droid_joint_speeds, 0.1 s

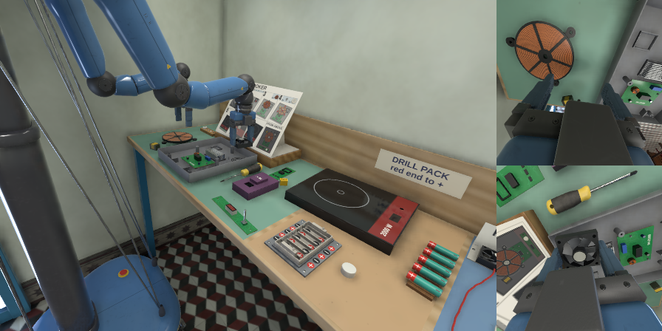R joints -11 22 75 0 -97 110, 560 -125 962, 0 -1 -100, -99 17 0, 69. L joints -1 6 99 0 -105 1, 471 211 973, 0 0 -100, 1 -100 0, 94. Torso joints 845. Base. Camera -45 -841 1295, 61 67 -43, 76 -65 7

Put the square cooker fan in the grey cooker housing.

[-0.14, 0.18, -0.57, 0.00, 0.41, -0.31, 0.30, 0.00, 0.00, 0.00, 0.00, 0.00, 0.00, 0.00, 0.000, 0.000, 0.000, 0.00]
